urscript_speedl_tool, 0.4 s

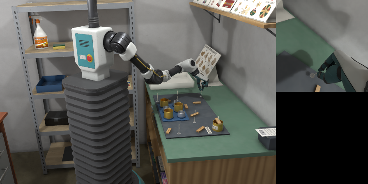R 438 750 1899, 1 100 0, 100 0 8, 0, tips 15 38 125, 17 51 126, 7 44 72, -10 40 65, -21 39 58. Base. Camera 850, -1 37 93, 100 3 0

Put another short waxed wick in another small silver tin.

speedl(in_tool([0.001, 0.002, 0.000, 0.00, 0.00, 0.00]), a=5)
rq_move(255)
set_thumb([0.000, 0.000, 0.000])
set_index([0.000, 0.000, 0.000])
set_middle([0.000, 0.000, 0.000])
set_ring([0.000, 0.000, 0.000])
set_little([0.000, 0.000, 0.000])
set_base([-0.004, 0.000, 0.009])
